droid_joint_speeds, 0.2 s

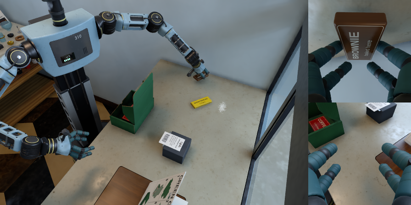R joints 30 67 -42 99 125 -53 16, 489 -195 193, 23 84 -50, 97 -26 0, 64, tips 19 -40 131, 19 40 131, -19 40 131, -19 -40 131. L joints 68 73 -102 63 58 -53 5, 434 698 62, 8 57 -82, -99 14 0, 45, tips 19 30 131, 19 -31 131, -19 -20 129, -19 20 129. Torso joints 819. Base. Camera 1074 -334 1024, -50 46 -73, 67 74 0

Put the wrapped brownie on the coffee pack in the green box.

[0.00, 0.00, 0.00, 0.00, 0.00, 0.00, 0.00, 0.43, 0.000, 0.000, 0.000, 0.000, 0.000, 0.000, 0.000, 0.000, 0.000, 0.000, 0.000, 0.000, 0.14, 0.18, 0.10, 0.27, -0.06, -0.23, -0.06, 0.74, 0.000, 0.000, 0.000, 0.000, 0.000, 0.000, 0.000, 0.000, 0.000, 0.000, 0.000, 0.000, 0.000, 0.000, 0.000, 0.00]
